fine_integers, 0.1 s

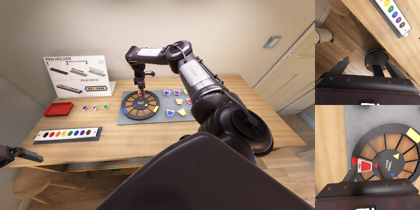R 614 -378 77, 0 0 -100, -85 53 0, 61. L 455 236 227, 0 0 -100, 0 -100 0, 110. Base. Head -44 50. Camera 112 -53 620, 46 -45 -77, -69 -72 0
61385,-37831,7679,-15230,27438,9,6102,45458,23604,22682,31414,7,-36,11000,0,0,0,-7670,8743

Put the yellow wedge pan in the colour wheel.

58944,-38559,7683,-18686,25219,30,6102,45464,23563,22699,31415,4,-45,11000,-4,1,1,-7655,8742
